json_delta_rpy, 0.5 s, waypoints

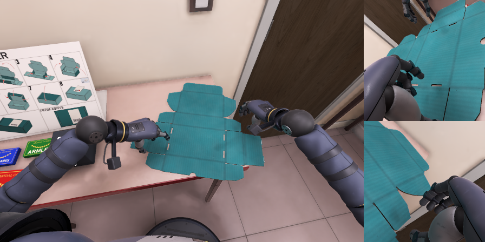R 548 -173 42, 19 8 -98, 89 41 21, 42, tips 15 18 125, 21 76 125, 4 75 125, -12 76 122, -28 78 109. L 394 144 45, 12 -17 -98, -56 80 -21, 52, tips 15 -1 125, 15 -92 125, 6 -44 74, -10 -41 66, -21 -39 59. Base. Head 9 54. Camera 122 11 586, 57 9 -81, 15 -99 0

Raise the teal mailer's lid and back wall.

{"right": {"position": {"x": 125.4, "y": 28.6, "z": 19.2}, "rotation": {"roll": 24.2, "pitch": 10.1, "yaw": -6.2}, "thumb": {"thumb_x": 0.2, "thumb_y": -0.7, "thumb_z": 0.0}, "index": {"index_x": 0.0, "index_y": 0.1, "index_z": 0.0}, "middle": {"middle_x": 0.0, "middle_y": -0.1, "middle_z": 0.0}, "ring": {"ring_x": 0.0, "ring_y": 0.0, "ring_z": -0.1}, "little": {"little_x": -0.1, "little_y": 0.3, "little_z": 0.0}}, "left": {"position": {"x": 0.1, "y": -45.9, "z": 1.2}, "rotation": {"roll": 17.9, "pitch": -16.0, "yaw": -21.3}, "thumb": {"thumb_x": 0.1, "thumb_y": 0.0, "thumb_z": 0.3}, "index": {"index_x": 0.1, "index_y": 0.7, "index_z": -0.3}, "middle": {"middle_x": 0.0, "middle_y": 0.0, "middle_z": 0.7}, "ring": {"ring_x": 0.0, "ring_y": -0.2, "ring_z": 0.1}, "little": {"little_x": 0.3, "little_y": 0.0, "little_z": 0.0}}}
